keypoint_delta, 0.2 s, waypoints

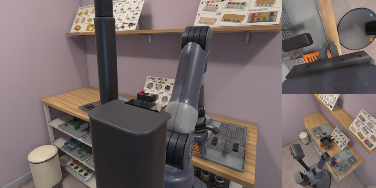R 307 532 685, 22 97 -15, -55 0 -84, 15. Base. Camera 563, 0 31 95, 100 0 0

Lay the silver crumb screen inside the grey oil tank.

R502416500502501505497501497 B500500500
